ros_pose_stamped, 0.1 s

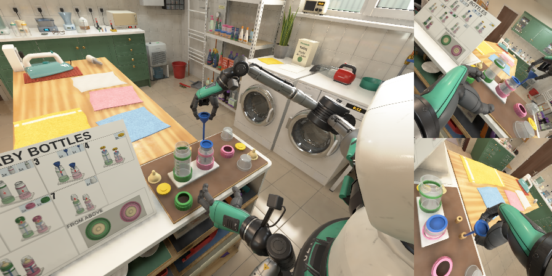R 580 -270 1037, 1 1 -100, 86 51 1, 32, tips 15 22 124, 24 69 126, 6 70 125, -10 40 60, -21 39 55. L 365 -85 958, 60 -73 -34, -77 -63 0, 70, tips 15 -4 125, 24 -89 126, 6 -90 126, -10 -40 66, -21 -39 60. Base. Camera 198 234 1420, 46 -64 -61, -78 -62 6
right_pose: {position: {x: 0.5803, y: -0.2705, z: 1.0372}, orientation: {x: 0.496, y: 0.868, z: 0.006, w: 0.003}}
right_gripper: {position: 0.0322}
right_thumb: {thumb_x: 0.0153, thumb_y: 0.0223, thumb_z: 0.1241}
right_index: {index_x: 0.0238, index_y: 0.0695, index_z: 0.1258}
right_middle: {middle_x: 0.0064, middle_y: 0.0695, middle_z: 0.1251}
right_ring: {ring_x: -0.0097, ring_y: 0.0401, ring_z: 0.0600}
right_little: {little_x: -0.0211, little_y: 0.0395, little_z: 0.0545}
left_pose: {position: {x: 0.3649, y: -0.0850, z: 0.9577}, orientation: {x: 0.738, y: -0.352, z: 0.521, w: 0.246}}
left_gripper: {position: 0.0703}
left_thumb: {thumb_x: 0.0152, thumb_y: -0.0042, thumb_z: 0.1247}
left_index: {index_x: 0.0237, index_y: -0.0892, index_z: 0.1256}
left_middle: {middle_x: 0.0058, middle_y: -0.0896, middle_z: 0.1258}
left_ring: {ring_x: -0.0099, ring_y: -0.0404, ring_z: 0.0661}
left_little: {little_x: -0.0210, little_y: -0.0395, little_z: 0.0596}
base: {forward: 0.0000, left: 0.0000, turn_left: 0.000}

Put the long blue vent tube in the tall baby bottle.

right_pose: {position: {x: 0.5751, y: -0.2524, z: 1.0778}, orientation: {x: 0.496, y: 0.868, z: 0.005, w: 0.003}}
right_gripper: {position: 0.0174}
right_thumb: {thumb_x: 0.0162, thumb_y: 0.0352, thumb_z: 0.1216}
right_index: {index_x: 0.0228, index_y: 0.0617, index_z: 0.1243}
right_middle: {middle_x: 0.0063, middle_y: 0.0627, middle_z: 0.1231}
right_ring: {ring_x: -0.0097, ring_y: 0.0411, ring_z: 0.0570}
right_little: {little_x: -0.0211, little_y: 0.0405, little_z: 0.0525}
left_pose: {position: {x: 0.3648, y: -0.0850, z: 0.9577}, orientation: {x: 0.738, y: -0.352, z: 0.521, w: 0.246}}
left_gripper: {position: 0.0706}
left_thumb: {thumb_x: 0.0153, thumb_y: -0.0039, thumb_z: 0.1247}
left_index: {index_x: 0.0238, index_y: -0.0890, index_z: 0.1256}
left_middle: {middle_x: 0.0058, middle_y: -0.0898, middle_z: 0.1258}
left_ring: {ring_x: -0.0102, ring_y: -0.0404, ring_z: 0.0663}
left_little: {little_x: -0.0206, little_y: -0.0395, little_z: 0.0596}
base: {forward: 0.0000, left: -0.0002, turn_left: 0.000}
